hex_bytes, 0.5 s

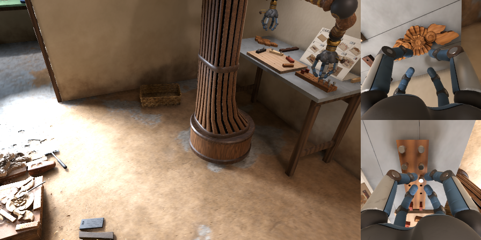R 978 729 1564, 0 100 0, -92 0 38, 32, tips 0 -26 179, 26 0 178, 0 26 179, -26 0 179. L 875 665 2507, 0 100 0, -74 0 67, 62, tips 0 41 179, 41 0 179, 0 -41 179, -41 0 178. Base. Camera 808, 1 58 81, 100 -1 0

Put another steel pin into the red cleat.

7F88148A47E280C7FFE278008407FF7C78007FE8007C97FF83F8007FF800800800800800800AE7800800800800800800800800800800800800800800800
